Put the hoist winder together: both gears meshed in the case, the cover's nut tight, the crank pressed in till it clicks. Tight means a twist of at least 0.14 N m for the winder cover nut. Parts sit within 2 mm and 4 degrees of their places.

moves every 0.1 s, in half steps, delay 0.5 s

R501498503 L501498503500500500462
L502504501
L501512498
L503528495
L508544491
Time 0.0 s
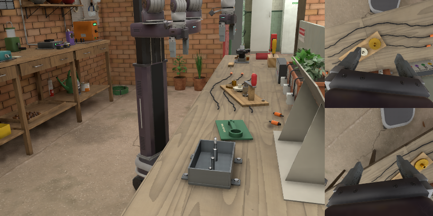C518 R517555626500600499563500578094e508431643 L582542662500600500563500578094e565433706

L511558486
L512568484
L513572482
R498498503 L513572482
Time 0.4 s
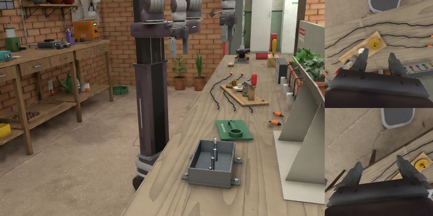C518 R517555626500600500563500578094e508431643 L583544662500600500563500578056e565434705

L513572482
L513572482
L513568482
L511562486
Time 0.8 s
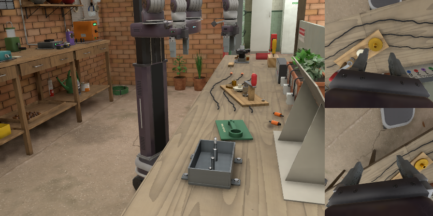C518 R517555626500600499563500578094e508431643 L585558658500600501563500578056e568444698

L508546491
L506530494
L504514498
hold
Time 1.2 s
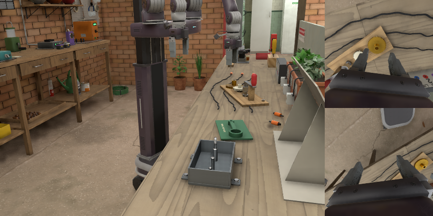C518 R517555626500600499563500578094e508430643 L588574653500600501563499578056e572458691

hold
L499498502
hold
hold
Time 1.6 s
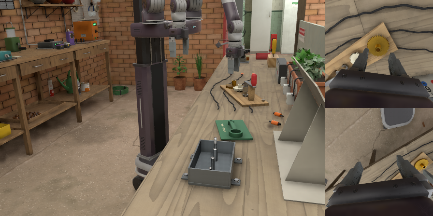C518 R517555626500600500563500578094e508430643 L590583651500600501563500578056e574469688

hold
L500498504
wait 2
L499498502500500500488
L500508500
L502520501
L503534499
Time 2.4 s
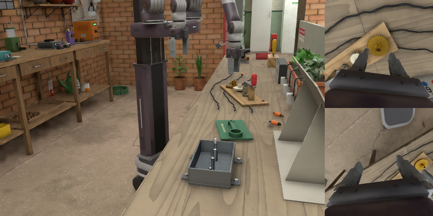C518 R517555626500600500563500578094e508430643 L590583651500600500563500578056e574469687

L503542499
L501540498
L500534500
L499530502
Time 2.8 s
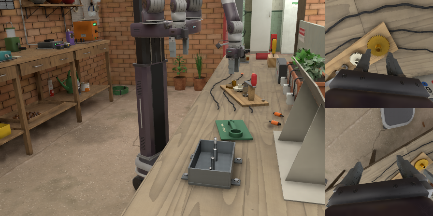C518 R517555626500600500563500578094e508430643 L590584651500600500563500578044e574470687

L500526504
L501518503
L501510503
hold
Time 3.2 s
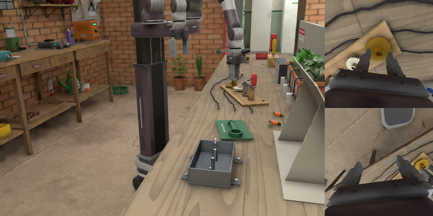C518 R517555626500600500563500578094e508430643 L591593650500600501563500578044e575478686

hold
hold
L499498502498500499460
L499498502498500499460
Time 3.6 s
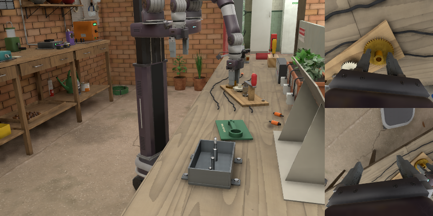C518 R517555626500600500563500578094e508430643 L591599650500600501563500578044e575484685

L499498502500500500460
L501498503500500500490
L501494503499500502490
L501486503500500500490
R508498503500500500460 L499466502500500500500
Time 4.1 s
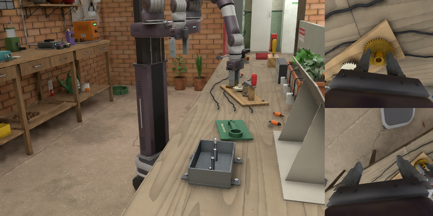C518 R517555626500600500563500578094e508430643 L591599650500600500563500578042e575484685

R517500503500500500460 L499442502
R536504503500500500479 L500422504
R559508504 L499404509500498500500
R579512502 L497396520
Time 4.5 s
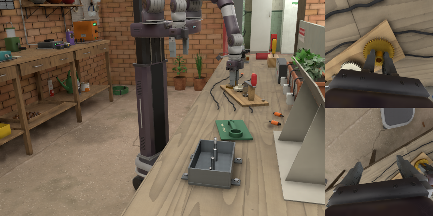C518 R517555626500600500563500578094e508430643 L591599650500600500563500578024e575484685

R591514502 L496398533500496500500
R598514502 L493410550500494500500
R599514503 L489424564502492501500
R599514503 L486444576502492501500
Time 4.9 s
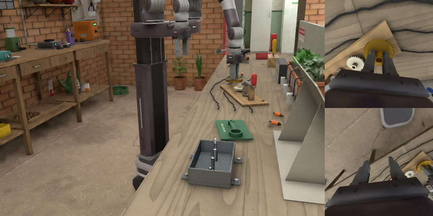C518 R522555626500600500563500578052e511431643 L591589650500600500563500578024e575474687

R600514501 L486464583500492500500
R600514501 L485478588500492500500
R600514501 L484484589502492501500
R595520503 L485488588502494501500
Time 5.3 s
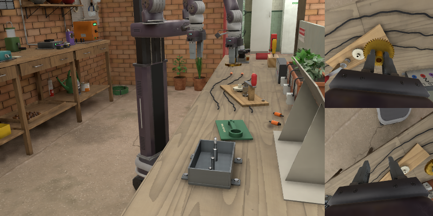C518 R541559625499600500563501578052e523437645 L590568657500600499561501580024e573454694

R586528502 L487490581502494501500
R574538502 L486492567502494501500
R561550500 L490494546
R549558500 L493494526501498498500
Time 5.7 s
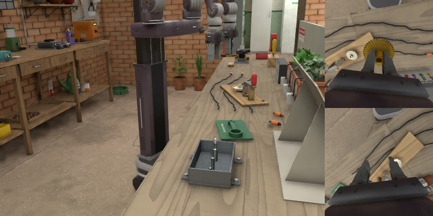C518 R563562625499600500563501578052e535444647 L587560674500600498556501583024e571441704

R539558501
R528548501 L498496503500500500500
R517532499
R509516501
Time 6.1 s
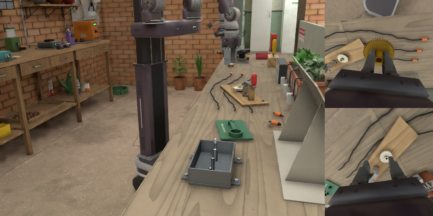C518 R582568626499600500563501578052e546456648 L584559690500600499552501586024e572436711

hold
R499500502
hold
hold
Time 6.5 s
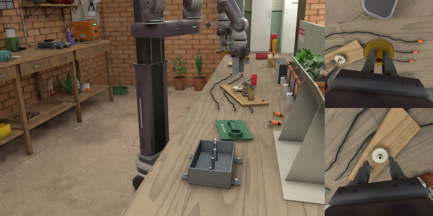C518 R591580625499600500563500578052e552470647 L583559693500600499551501586024e572435712

hold
hold
R496496502
hold
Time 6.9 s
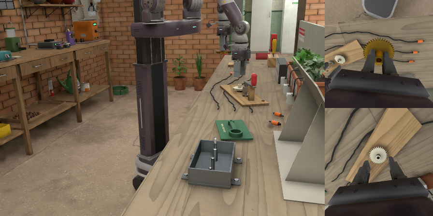C518 R592583625500600500563500578052e553472647 L583559694500600499551501586024e572435712

hold
hold
R499510497500498500488
R501524494
R500536496502500501500
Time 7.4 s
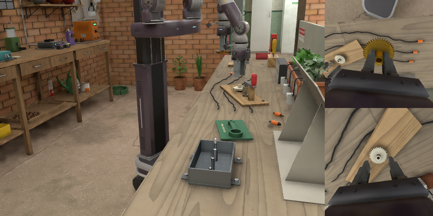C518 R592582625500600500563500578052e553472647 L583559693500600499551501586024e572435712

R502540497
R499538497
R497534501498500499500
R496524502
R499514502
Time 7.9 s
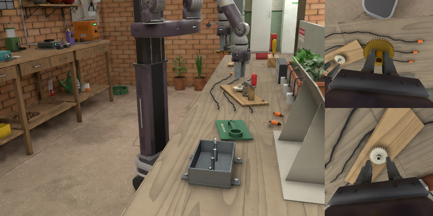C518 R592585625500600500562500578040e553475647 L583559694500600499551501586024e572435712

R499506502
hold
hold
R499498502500500500460
